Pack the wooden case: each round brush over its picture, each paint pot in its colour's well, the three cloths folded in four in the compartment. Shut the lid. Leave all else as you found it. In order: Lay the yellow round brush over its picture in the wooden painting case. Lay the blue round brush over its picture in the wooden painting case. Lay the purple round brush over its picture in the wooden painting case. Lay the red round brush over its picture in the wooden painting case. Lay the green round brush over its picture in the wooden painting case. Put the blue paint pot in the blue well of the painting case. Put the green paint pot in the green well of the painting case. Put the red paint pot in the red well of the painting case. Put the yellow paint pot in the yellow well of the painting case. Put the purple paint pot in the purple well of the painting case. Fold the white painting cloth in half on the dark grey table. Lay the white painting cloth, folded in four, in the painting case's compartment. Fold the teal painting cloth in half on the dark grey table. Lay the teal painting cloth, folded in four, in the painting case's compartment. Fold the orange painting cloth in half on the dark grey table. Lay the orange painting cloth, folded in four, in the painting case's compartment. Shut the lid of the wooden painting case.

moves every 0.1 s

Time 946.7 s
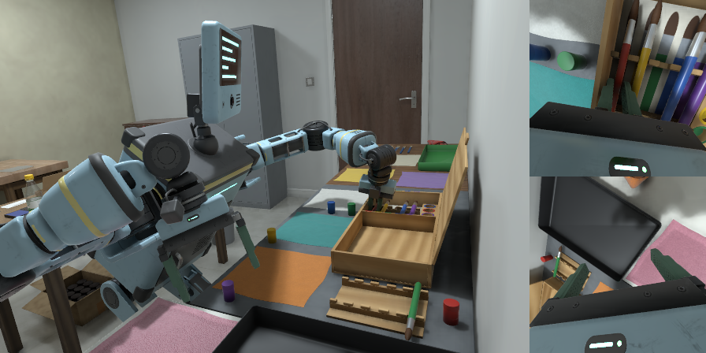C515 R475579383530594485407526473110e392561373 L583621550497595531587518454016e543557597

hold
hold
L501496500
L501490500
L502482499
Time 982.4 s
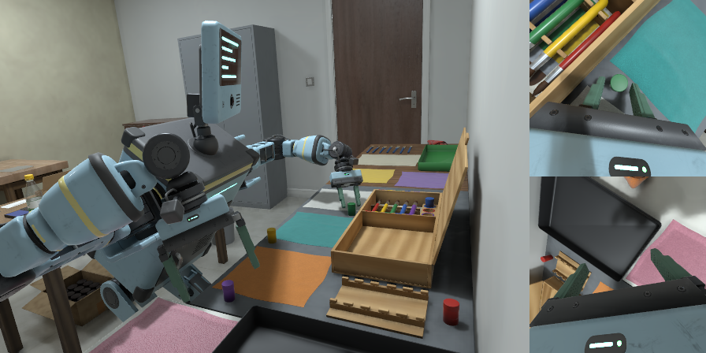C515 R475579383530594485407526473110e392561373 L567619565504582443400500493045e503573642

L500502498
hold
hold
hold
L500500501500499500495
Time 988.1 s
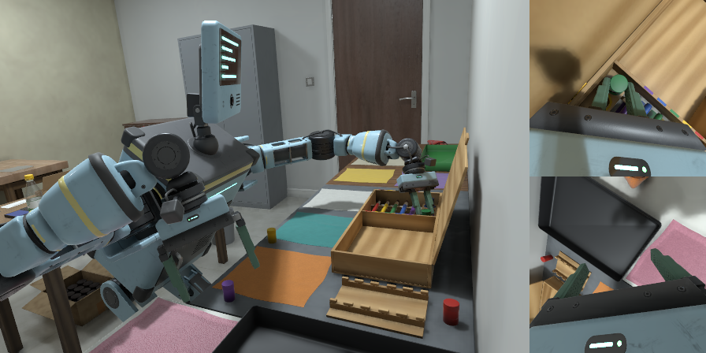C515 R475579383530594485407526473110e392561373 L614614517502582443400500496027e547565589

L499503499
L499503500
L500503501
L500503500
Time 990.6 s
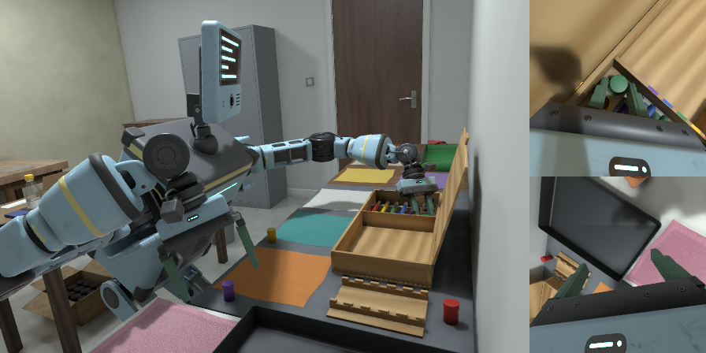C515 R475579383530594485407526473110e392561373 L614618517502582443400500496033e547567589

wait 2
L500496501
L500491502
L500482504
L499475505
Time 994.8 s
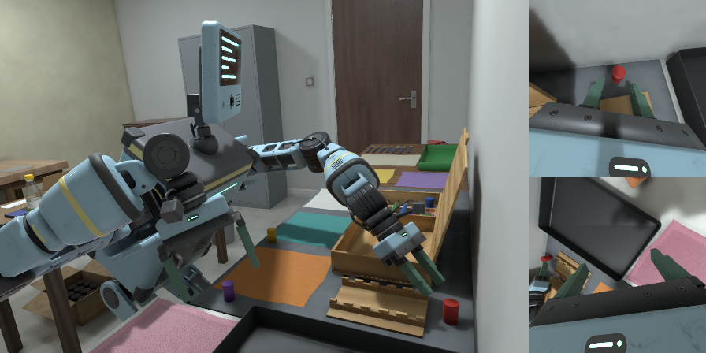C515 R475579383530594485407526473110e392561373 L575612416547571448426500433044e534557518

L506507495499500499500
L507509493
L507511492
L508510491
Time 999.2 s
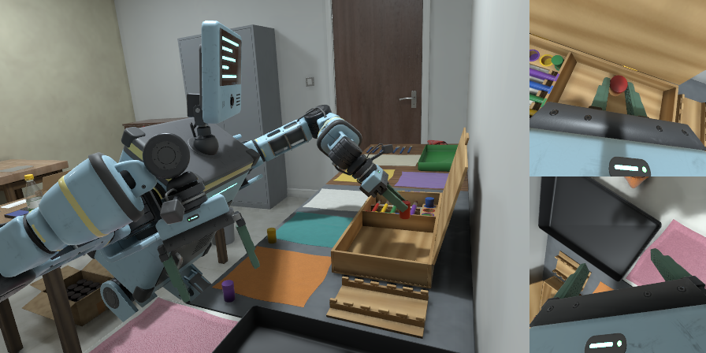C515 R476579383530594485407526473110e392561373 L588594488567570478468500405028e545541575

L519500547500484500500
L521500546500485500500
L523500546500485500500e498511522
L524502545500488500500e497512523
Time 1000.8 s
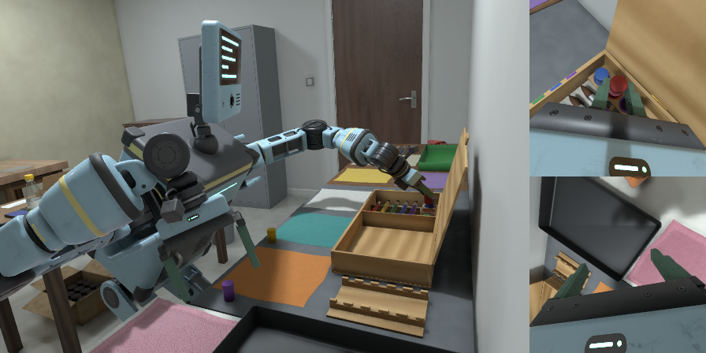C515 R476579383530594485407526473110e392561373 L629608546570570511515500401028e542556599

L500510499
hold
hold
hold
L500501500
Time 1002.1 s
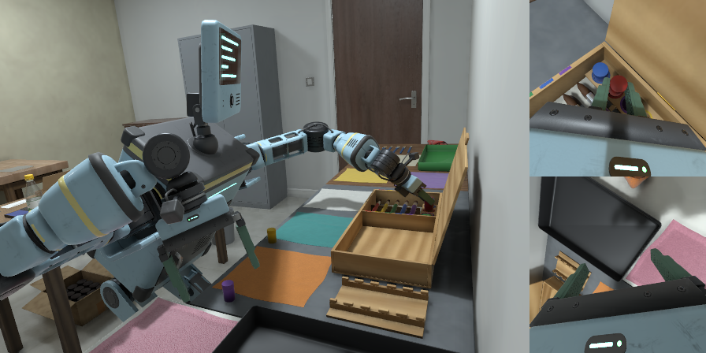C515 R475579383530594485407526473110e391560373 L629614546570570511515500401028e543558599

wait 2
L500501500
L500502500
L500502500
L500502500
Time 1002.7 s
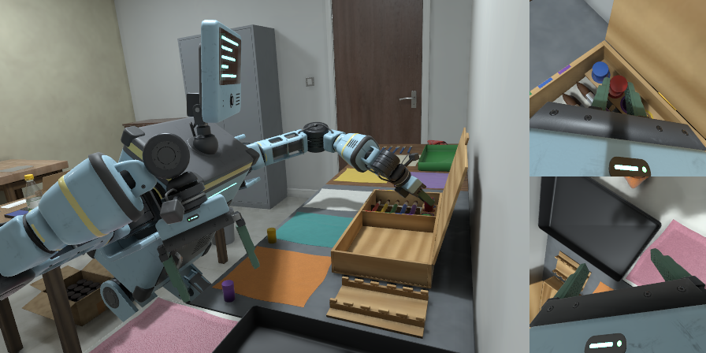C515 R476579383530594485407526473110e391560373 L629614546570570511515500401028e543558599

L500503500
L500503500
L500503500
L500503500
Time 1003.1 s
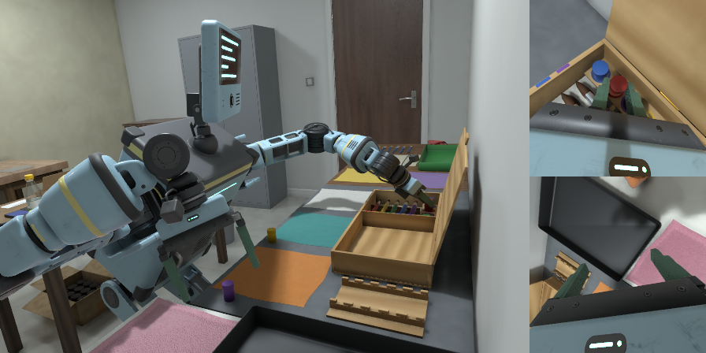C515 R475579383530594485407526473110e391560373 L629616546570570511515500401028e543559598

L500503500
L500502500
L500502500
L500503500
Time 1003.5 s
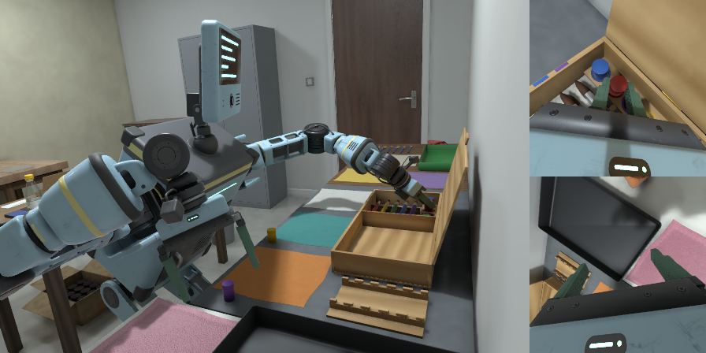C515 R475579383530594485407526473110e391560373 L629617546570570511515500401028e543559598

L500503500
L500503500
L500503500
L500503500
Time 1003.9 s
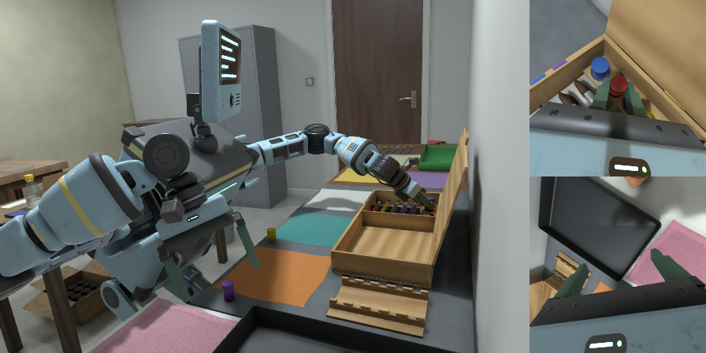C515 R475579383530594485407526473110e391560373 L629618546570570511515500401028e544560598

L500503500
L500500500
hold
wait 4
L500500500500500500510
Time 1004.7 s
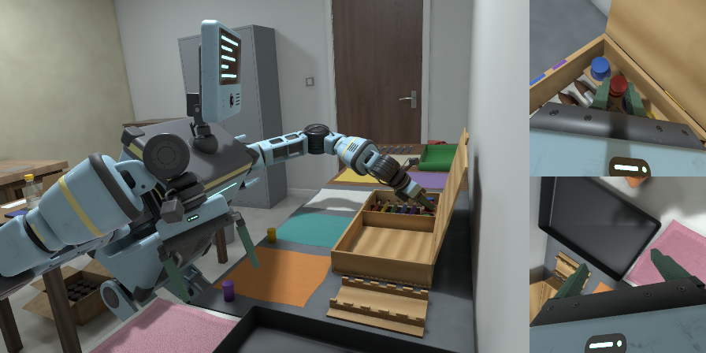C515 R475579383530594485407526473110e391560373 L629618546570570511515500401028e544560598

L500500500500500500505
hold
hold
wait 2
R500501500501501500460 L499496500
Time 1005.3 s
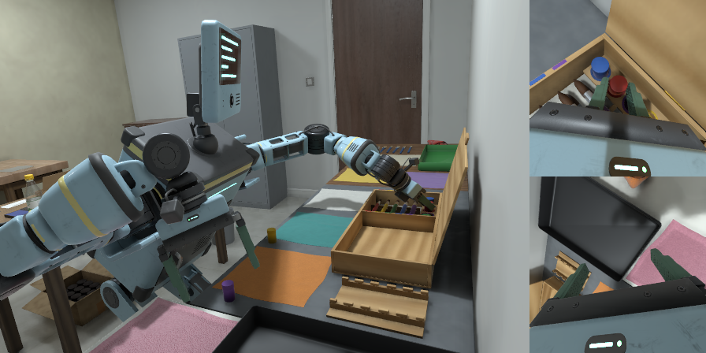C515 R475579383530594485407526473110e391560373 L629618546570570511515500401033e544560598

R501501501502502500460 L497491499
R501502502503504500460 L495482499
R501504502504506500460 L492474498
R502505503506508500468 L486467496
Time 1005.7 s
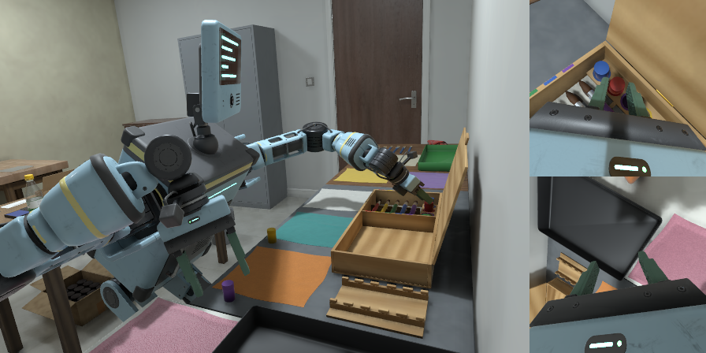C515 R476580384530595487406527479071e392561373 L628612546570570511515500401033e542557600

R503506504507509499500 L480465493500501500500
R503506504507510499500 L479474490500508501500e491488512
R503506504508510500500 L480487488501514502500
R504506505508510500500 L477495487501517503500
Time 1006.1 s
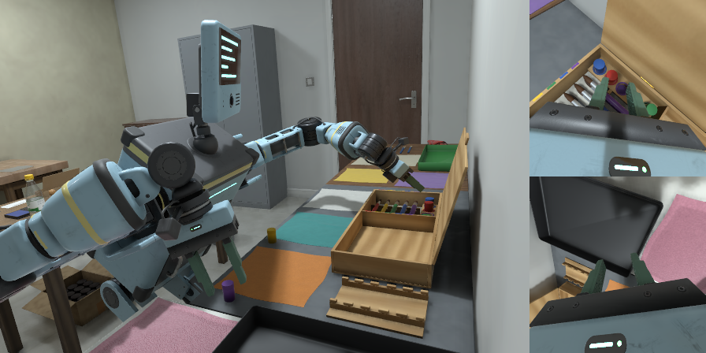C515 R477583385530595494404529498046e392561372 L618599542570571503504501400033e539553606

R504506505508511499500 L474497484501518504500
R503506504508511499500 L472496483500518504500
R503506503508510500500 L471496483500517503500
R503506504508510500500 L471498483501517503500
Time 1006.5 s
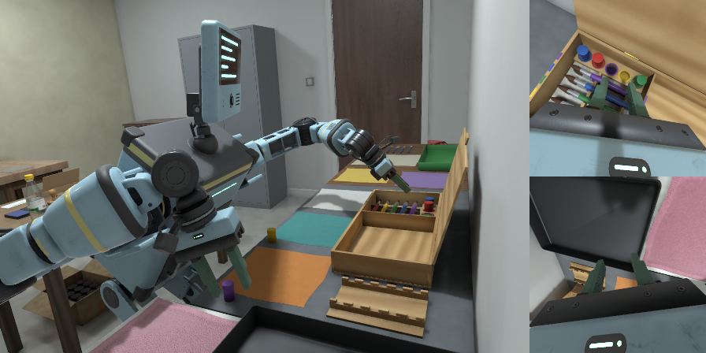C515 R479585387530595501406530517046e392562372 L605598535565574485477501403033e535554612

R503506505507510499500 L471498482501518503500
R504506504507510499500 L469497481500518503500
R504506504508510500500 L467498480500517503500
R503506504508510500500 L466499479501517503500
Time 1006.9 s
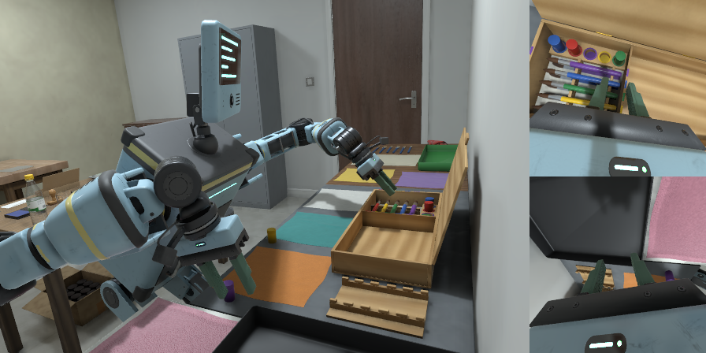C515 R480588389532595507410528532046e392563372 L593597528557577471455501411033e532555616

R503506504508510499500 L466500478501518503500
R504505504508511499500 L466501478501518502500
R504505504508511500500 L467502479502517502500
R504506504508510500500 L467502478502518501500
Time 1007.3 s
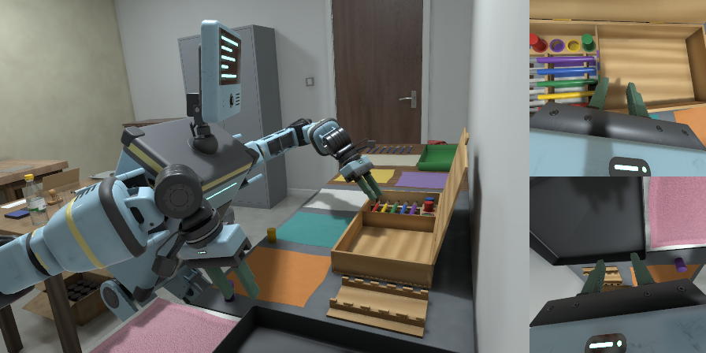C515 R482590390535593513417524550046e391564372 L578597520546579459433501426033e532555616

R504506504508510499500 L466502476501518501500
R503506505508510499500 L464504475501517501500
R503506505508510500500 L462504474501518501500e507494488
R504505503507510500500 L462504474502518501500e508491486
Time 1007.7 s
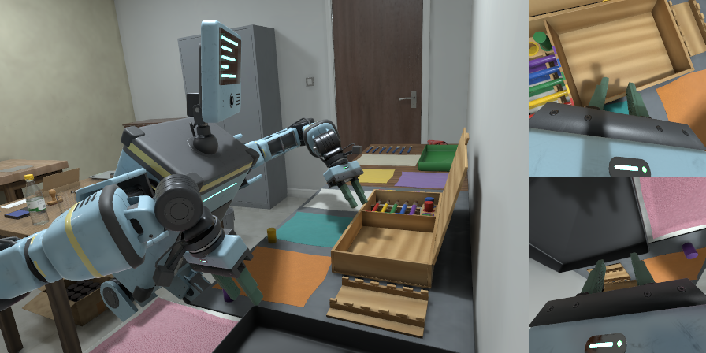C515 R484593393538590519427517566046e389565373 L559598508531581450413502450033e535554613

R504505503507510499500 L462504474502518501500
R504506504508511499500 L462505474501518502500
R504506504508511499500 L462504474501518502500
R504505504508510500500 L461504474501517501500
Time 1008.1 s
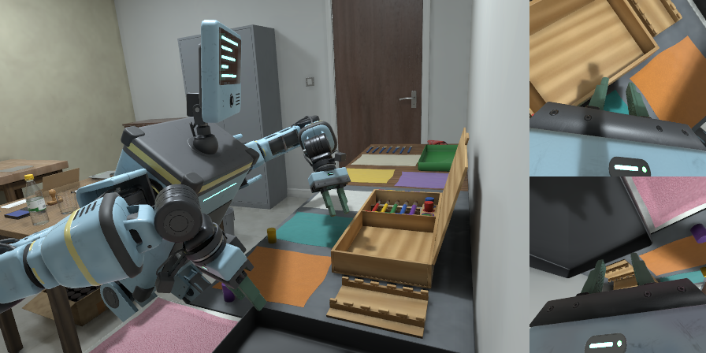C515 R486596394543587523439509579046e388566373 L542600497515583445403501475033e539551604

R504505504508510500500 L462504475501517501500e511492475
R504505503506508499500 L468503479501515501500
R502504502505506499500 L476502485501511500500
R501502502504505500500 L483502490501508501500
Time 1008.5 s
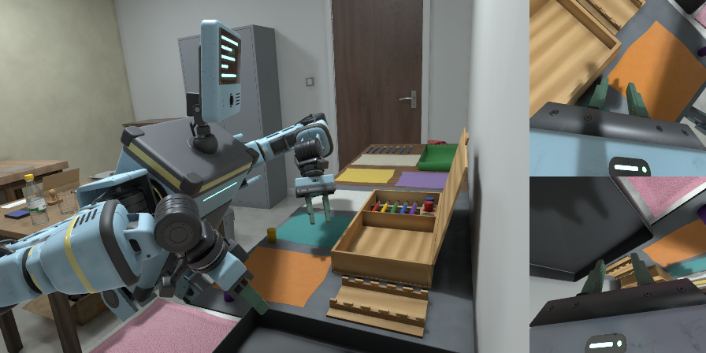C515 R488598395547584526449502586046e386567374 L528602489502584445400501497033e543549594

R501501501502503500500 L490501494500505501500
L496500497500502500500
L499500499
hold
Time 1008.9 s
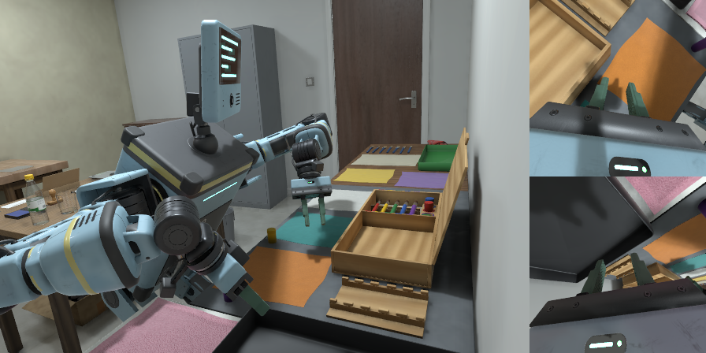C515 R488598395548584526452500588046e386567374 L525602487499584446400500502033e544549592

hold
B497502500
B489506500
B477513500
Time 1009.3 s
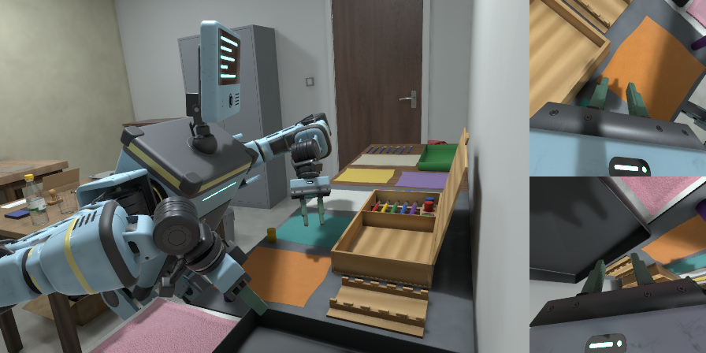C515 R486599398548584527452500588046e385567375 L524602489499584446400500502033e542549594

B465520501
B457525501
B451528501
B448529501
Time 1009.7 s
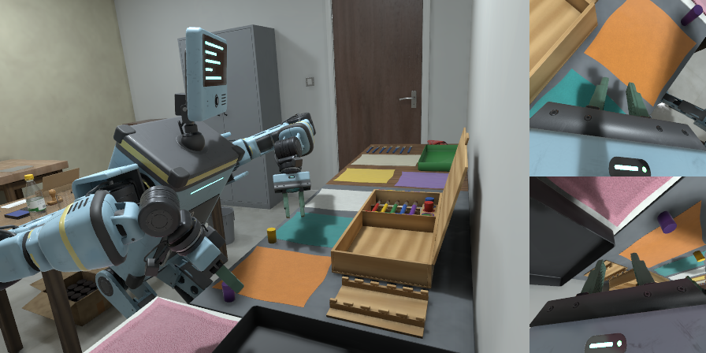C515 R474598417548584527451500587046e374567392 L511602509499584446400500501033e531549611

B448529501
B451528500
B457525500
B466520501
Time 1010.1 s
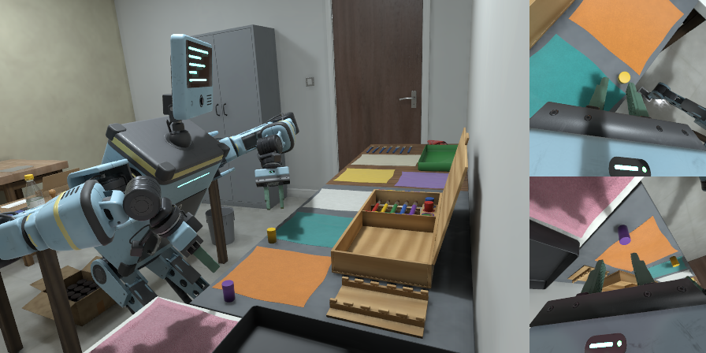C515 R460598438548584526451500587046e360567413 L497602529500584445400500501033e517549632

B477513501
B488506500
hold
hold
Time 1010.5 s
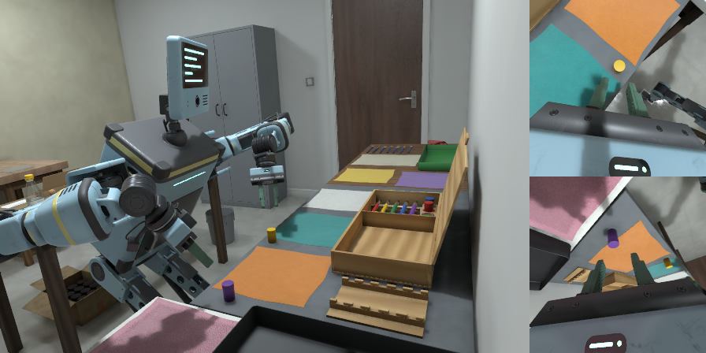C515 R457598441548584526451500587046e355567419 L494602533500584445400500501033e512549638

hold
hold
hold
hold
hold
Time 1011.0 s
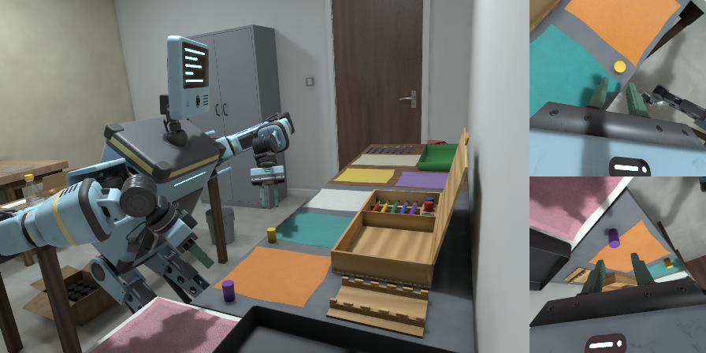C515 R457598441548584527451500587046e356567419 L494602533500584446400500501033e512549638

R501502500 L500502499500500500513
R502505501 L500504497
R504511501 L499508494
R506516502 L499512491
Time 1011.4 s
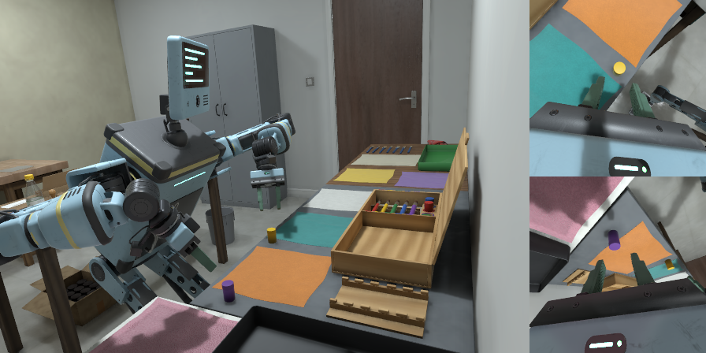C515 R459601442548584527451500587046e356567419 L494604531500584446400500501046e513549636

R508519502 L499516489
R509521503 L499517488500501500500
R510522503 L499518488
R510522504 L500518488
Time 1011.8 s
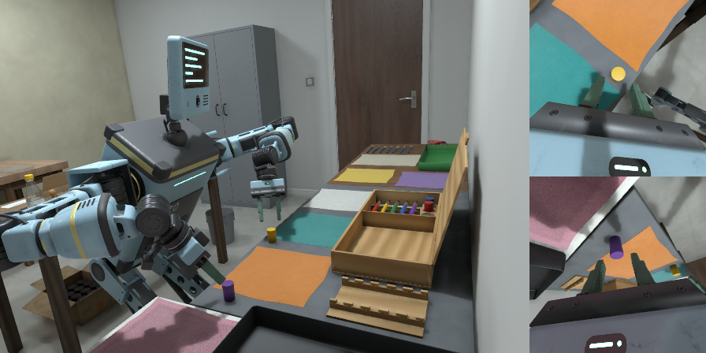C515 R463611443548584527451500587046e360568418 L493612526499584446400500502046e515553630

R509520505 L500516489e504504485
R508518505 L500515490
R507514504 L500512492
R506510504 L500510494
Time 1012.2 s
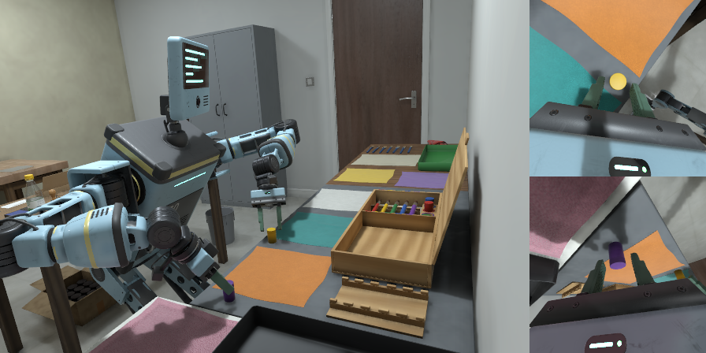C515 R467618445548584527451500587046e364570417 L493618522499584446400500502046e517555624

R504507503 L500506496
R502504501 L500503498
R501502500 L500501499
hold
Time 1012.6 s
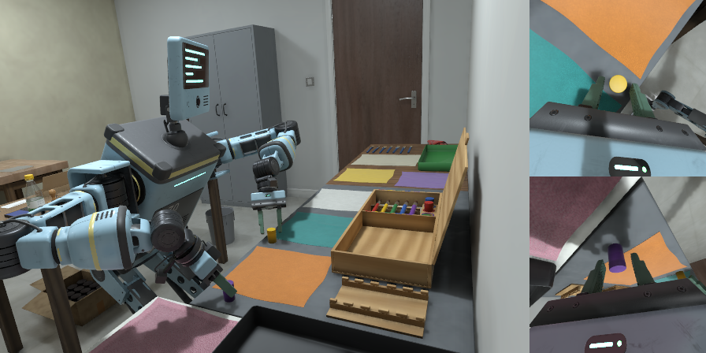C515 R467620445548584526451500587046e365570417 L493620521499584446400500502046e517556623

L500500500
hold
R500500500500500500495 L500500500500500500495
hold
R500500500500500500495 L500500500500500500495
hold
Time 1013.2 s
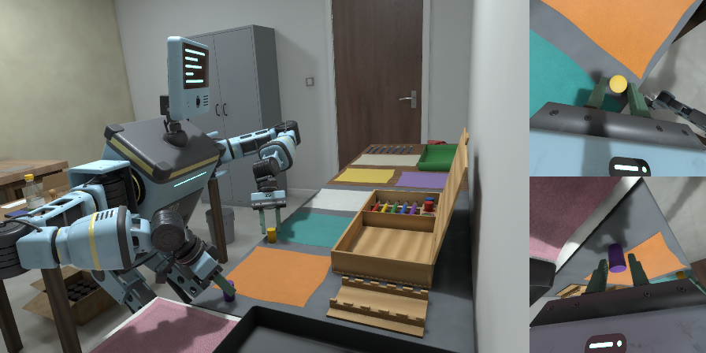C515 R467620445548584526451500587036e365570417 L493620521499584446400500502037e517557623

R500500500500500500495 L500500500500500500495
hold
R500500500500500500495 L500500500500500500495
hold
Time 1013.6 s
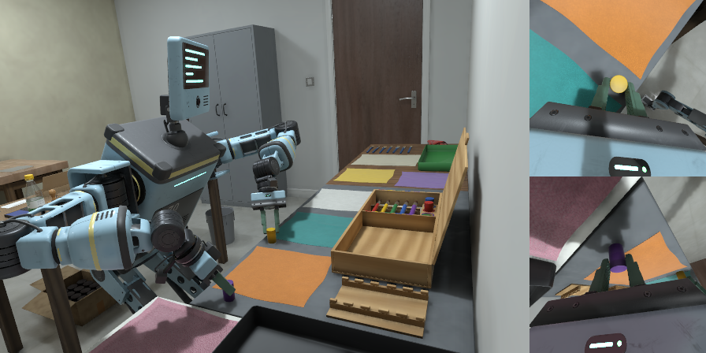C515 R467620445548584526451500587028e365570417 L493620521499584446400500502028e517557623

R500500500500500500495 L500500500500500500495
hold
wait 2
R500496500 L500496500
R500492500 L501491500
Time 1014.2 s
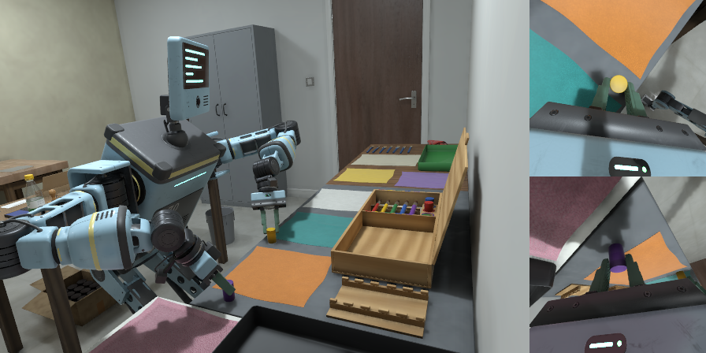C515 R467620445548584526451500587027e365570417 L493619521499584446400500502028e517556623

R500485500 L502482499
R501478500 L505473497
R505471499500501500500e505490499 L512467493500499500500e496481499
R509468498500503500500 L520465487500497500500
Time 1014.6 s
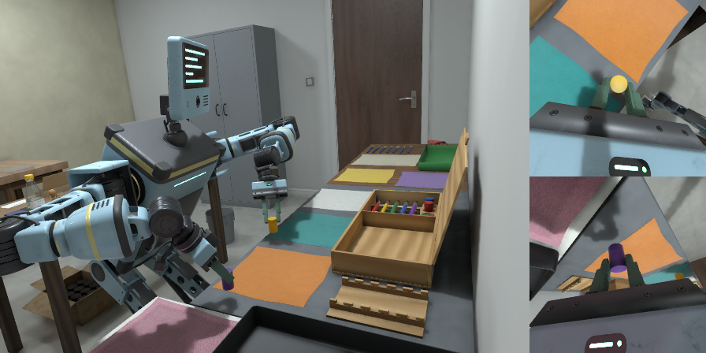C515 R468612445548584526451500587027e366568416 L495610520499584446400500502028e516551623

R512474497500508500500 L529472481500492500500
R513483497500512500500 L536482476500487500500
R516487496500514500500 L539488473500485500500e500491474
R518487495500515500500 L540490472500485500500
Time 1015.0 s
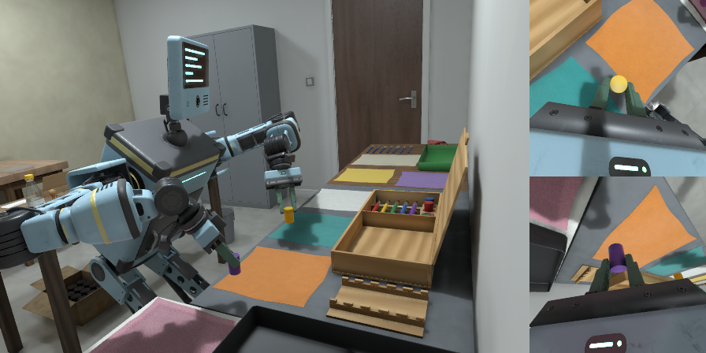C515 R473601444551584520464500593027e371565416 L508599511506584446401500488028e516546615

R519487495500515500500 L541491472499486499500
R518488495499514500500 L540492473499487499500
R516490496499512500500 L534493477500488500500
R512492496500510500500 L526494482500490500500
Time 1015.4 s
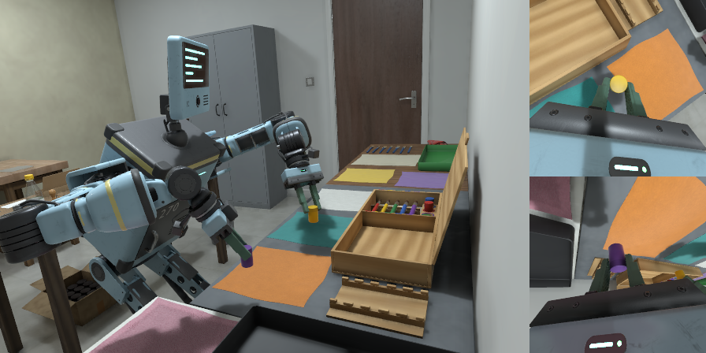C515 R482596441554584507487500599027e379562416 L526595497518584449406499466028e515545602

R508494498500507499500 L518496488500494499500
R505497499 L511497493500496499500
R502499500500501500500 L505499497
hold
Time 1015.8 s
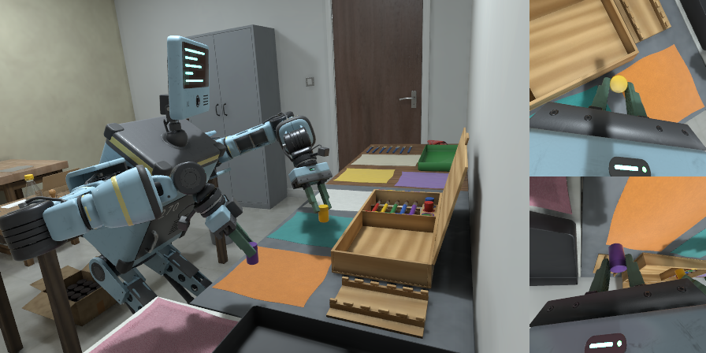C515 R484594440555584504493500600027e382562416 L531594493522584451409500459028e514545597

L500500500
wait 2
B502502500
B504506500
R501500500 B507511500
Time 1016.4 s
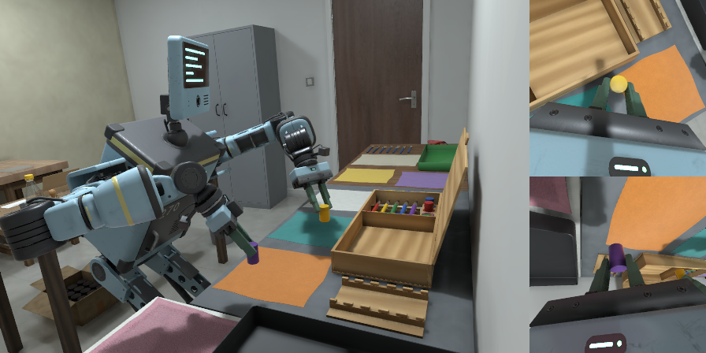C515 R485594441555584504493500600027e383562416 L532594493522584451409500459028e515545598

B509515500
B511519500
B513523500
B516526499
